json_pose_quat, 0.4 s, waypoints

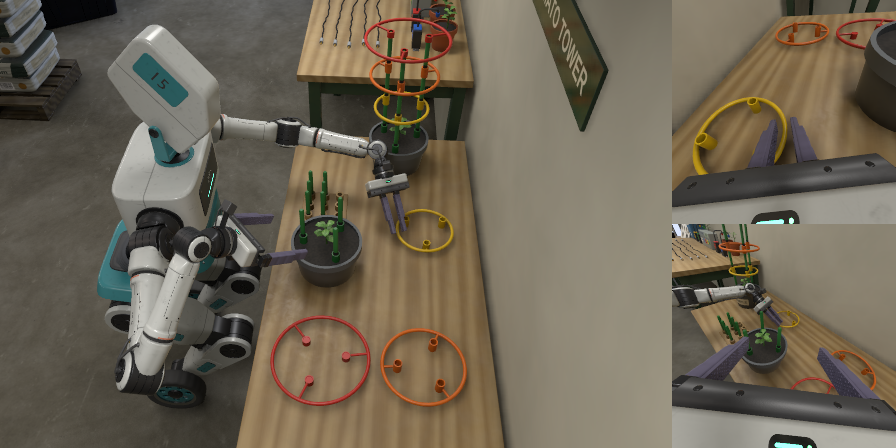R 368 -228 344, 65 56 -52, 63 -78 -5, 128. L 684 79 38, 25 -74 -62, -95 -32 0, 25. Base. Camera 507 -1111 1333, -1 68 -73, 100 1 -1
{"right": {"position": [0.368, -0.228, 0.344], "rotation": [0.182, -0.825, -0.281, -0.455], "gripper": 0.128}, "left": {"position": [0.684, 0.079, 0.038], "rotation": [0.256, 0.732, -0.524, 0.353], "gripper": 0.025}, "base": [0.000, 0.000, 0.000]}

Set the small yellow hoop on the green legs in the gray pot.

{"left": {"position": [0.689, 0.065, 0.021], "rotation": [0.254, 0.732, -0.524, 0.353]}}
